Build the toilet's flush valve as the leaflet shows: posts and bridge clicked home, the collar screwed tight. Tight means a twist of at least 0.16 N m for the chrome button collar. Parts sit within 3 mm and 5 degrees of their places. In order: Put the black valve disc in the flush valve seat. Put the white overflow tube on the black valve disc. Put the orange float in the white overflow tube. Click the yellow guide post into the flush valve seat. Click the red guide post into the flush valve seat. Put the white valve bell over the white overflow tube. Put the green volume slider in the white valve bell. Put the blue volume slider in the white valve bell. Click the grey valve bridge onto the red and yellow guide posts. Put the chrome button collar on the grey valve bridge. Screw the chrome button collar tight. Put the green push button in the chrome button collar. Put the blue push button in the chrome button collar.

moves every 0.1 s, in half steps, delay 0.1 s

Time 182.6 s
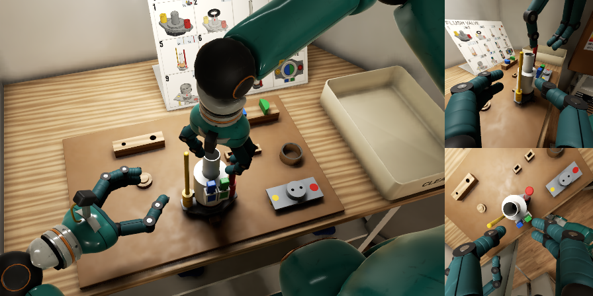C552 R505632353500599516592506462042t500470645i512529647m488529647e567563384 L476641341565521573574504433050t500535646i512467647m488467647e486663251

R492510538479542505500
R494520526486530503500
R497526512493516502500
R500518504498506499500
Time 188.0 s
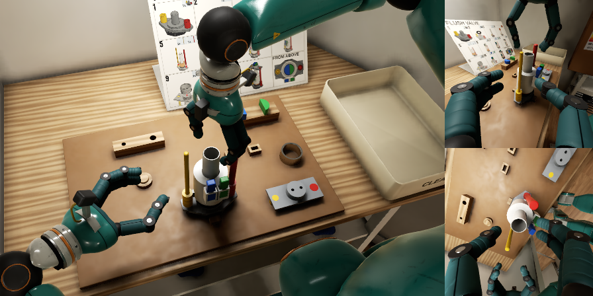C552 R505633362498600502575503434057t500463646i512536646m488536647e575566387 L476641341565521573574504433050t500535646i512467647m488467647e486663251

R595484510
R601512510498500499500
R598538509
R591552510
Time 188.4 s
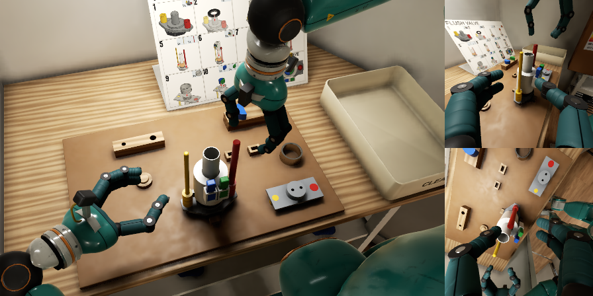C552 R523629364497600502575503434057t500463646i512536646m488536647e594564390 L476641341565521573574504433050t500535646i512467647m488467647e486663251

R582564509
R574574508
R566584507498500499500e552524495
R553590506
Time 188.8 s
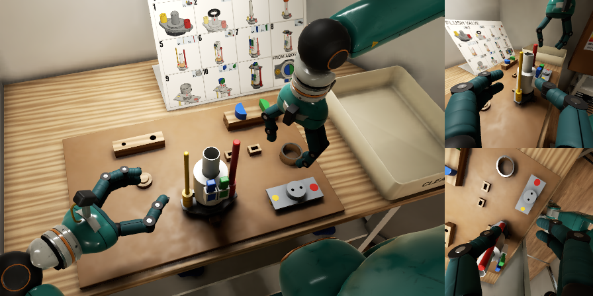C552 R541642366498600502575503434057t500463646i512536646m488536647e612569390 L476641341565521573574504433050t500535646i512467647m488467647e486663251

R539594505
R527596502
R514582501
R506560500
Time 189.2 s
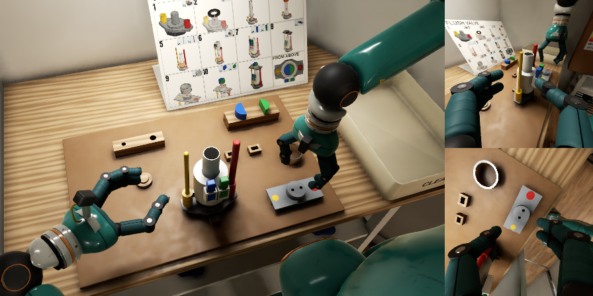C552 R551663367498600501575502434057t500463646i512536646m488536647e617577390 L476641341565521573574504433050t500535646i512467647m488467647e486663251

R502536501
R500516500
hold
hold
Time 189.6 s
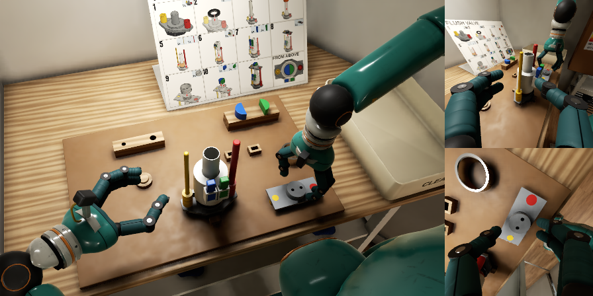C552 R552672367498600501575502434057t500463646i512536646m488536647e616581391 L476641341565521573574504433050t500535646i512467647m488467647e486663251

hold
R500512500t500505500i500495500m500495500
R500526500501502498500e483508504
R500532500t500505500m500495500e483512504
R497526501t500505500i500495500m500495500
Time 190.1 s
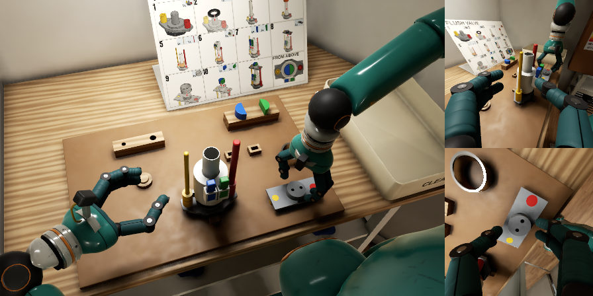C552 R552675367499600501574502433051t500466646i512533646m488534647e614583391 L476641341565521573574504433050t500535646i512467647m488467647e486663251

R500516500t500506500i500495500m500494500
R500506500498500499500t500506500i500495500
Rt500506500i500495500m500494500
Rt500506500i500495500m500494500
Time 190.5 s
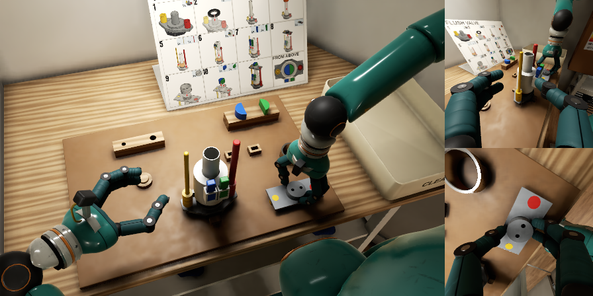C552 R552679367499600501574501433039t500472646i512528646m488528647e613585392 L476641341565521573574504433050t500535646i512467647m488467647e486663251

Rt500501499i500495500m500499499
Rt500507498i500496499m500495498
Rt500517494i500489497m500487496
Rt500527489i500483494m500480494
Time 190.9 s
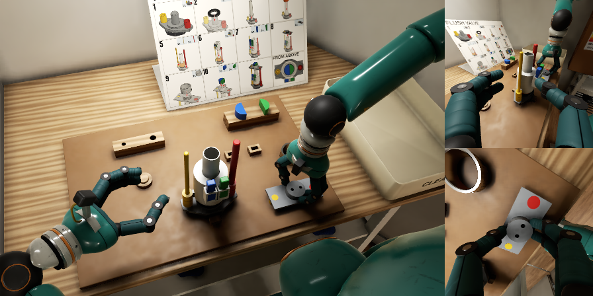C552 R552679367499600500574501433035t500474646i512525647m488526647e613585392 L476641341565521573574504433050t500535646i512467647m488467647e486663251

R501496498t500527488i500481493m500479493 L501500503t500496500i500505500m500505500
R501480498t500525490i500481494 L511502511t500495500i500506500
R500458500t500523491i500482494m500480494 L520506519t500495500m500506500
R497432501 L525508525t500495500i500506500m500506500
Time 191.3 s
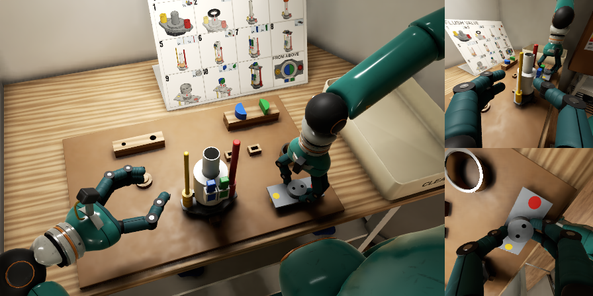C552 R552676367499600501574501433032t500476645i512525646m488526646e613584392 L478642343565521573574504433043t500531646i512471647m488470647e486663251

R494412500t500522491m500481494 L526508526498502499500t500494500i500506500m500506500
R489402500t500522492i500483495 L527506524t500494500i500506500m500506500
R484400498 L526508526t500494500i500506500m500506500
R475400497e492454493 L526508526t500494500i500506500m500506500e519502516
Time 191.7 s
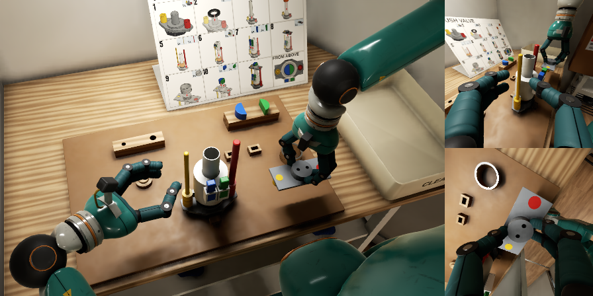C552 R550656367499600501574501433032t500476645i512525646m488526646e617575390 L483643348565521573574503433030t500525646i512478647m488477647e489663254

R468404498e483456495 L527506524499500502500t500494500i500506500m500506500e519502516
R460406497 L525506523t500494500i500506500m500506500e515500512
R450410495 L523506524t500494500i500506500m500506500e513498511
R438418495501500498500 L520506521t500494500i500506500m500506500
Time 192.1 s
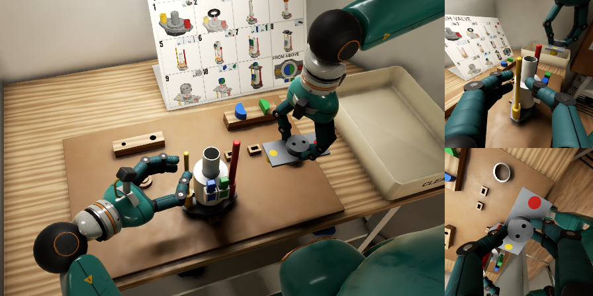C552 R542635366499600500574501433032t500476645i512525646m488526646e614566388 L489645354565522573574504433016t500518646i512484647m488484647e492663257

R429426493 L514506514t500494500i500506500m500506500
R419438492 L506504507t500494500i500506500m500506500
R411450491 Lt500494500i500507500m500506500
R405468490 L500500500t500496498i500504498m500504498
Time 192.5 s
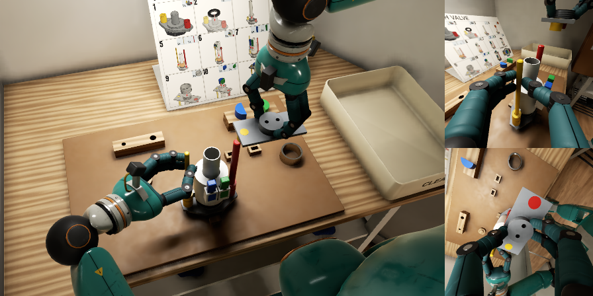C552 R526619364500600501574501433032t500476645i512525646m488526646e599560388 L491646356565522573574504433005t500512646i512490648m488489648e494663258

R402488491 Lt500488494i500510495m500510495
R417516493500502500500 Lt500481489i500515492m500516492
R438536495 L502500501t500479489i500516492m500517492
R465540497 Lt500479489i500517492
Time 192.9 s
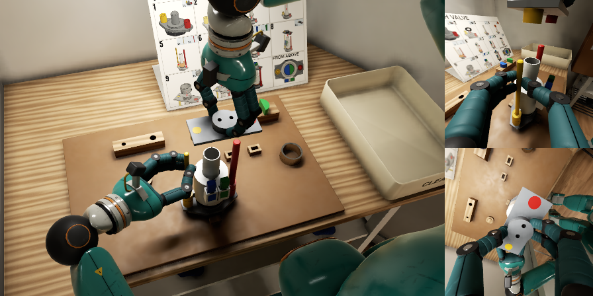C552 R506619362501600500574500432032t500476645i512525646m488526646e579560386 L491646356565522573574503433002t500511645i512491647m488490647e494663258

R487534499 Lm500517492
R500520500e502502501
hold
hold
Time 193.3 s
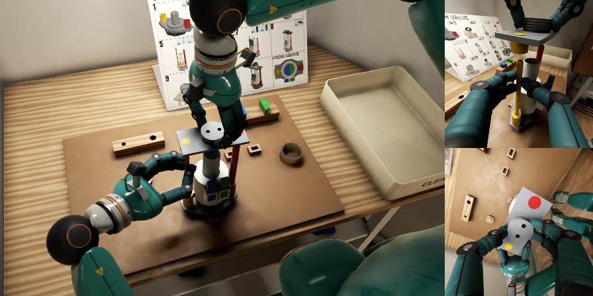C552 R503625362500600501574500432032t500476645i512525646m488526646e574563386 L492646356565522573574504433002t500510645i512491647m488491647e494663258

Rt500521492i500483494m500482495
R500502500t500523491i500481494m500480494
R500506500500498500500t500525490i500480493m500479493
R501508498i500479493m500478493
R501510498498498499500t500526489
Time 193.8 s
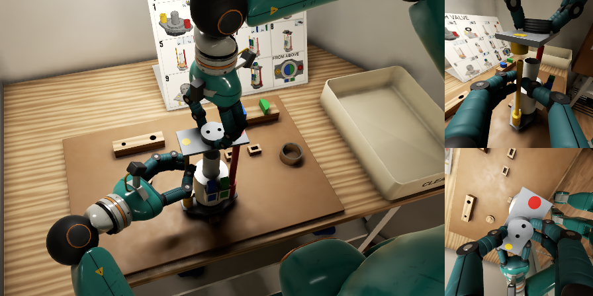C552 R503626362500600501574500433032t500476645i512525646m488525646e574563386 L492646356565522573574504433002t500510645i512491647m488491647e494663258

R501512498498498499500
R500514500500498500500
R500516500
R502516501
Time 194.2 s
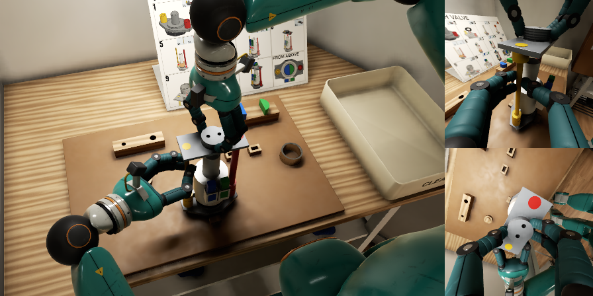C552 R503628362500600500575500434032t500476645i512525646m488525646e574565386 L492646356565522573574504433002t500510645i512491647m488491647e494663258

R502516501
hold
hold
R501510498t500530486i500476490m500475491
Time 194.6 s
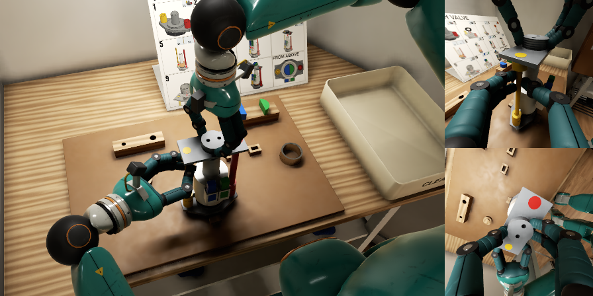C552 R504631362500600500575500434032t500476645i512525646m488525646e574566387 L492646356565522573574504433002t500510645i512491647m488491647e494663258

R501518498t500536481i500471487m500470488
R500522500t500537480i500470487m500469487
R502528501m500469488
R502534501t500537480i500471489
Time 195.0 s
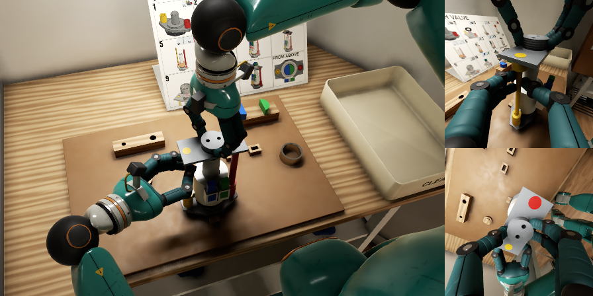C552 R503632362500600500575500434031t500476645i512524645m488525646e574566387 L492646356565522573574504433002t500510645i512491647m488490647e494663258

R502538501
hold
hold
R504528501
R504518501
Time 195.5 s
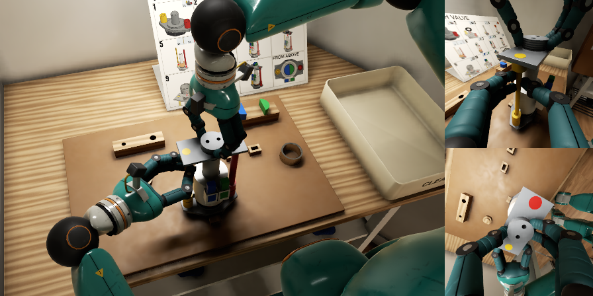C552 R503632362500600500575500434031t500477644i512525645m488525646e573567387 L492646356565522573574504433002t500510645i512491647m488490647e494663258

R504510501
R502502501
hold
R502502501
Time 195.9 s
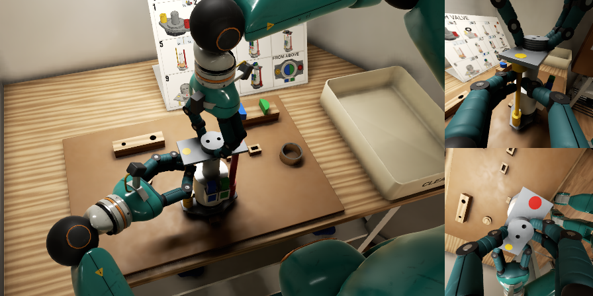C552 R503632362500600500575500434031t500477644i512525646m488525646e573567387 L492646356565522573574503433002t500510645i512491647m488490647e494663258

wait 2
Rt500529487i500477492m500476492
Rt500510497i500492498m500491498
Rt500499500i500501500m500501500
Rt500498500i500502500m500502500
R500504500t500498500i500503500m500503500
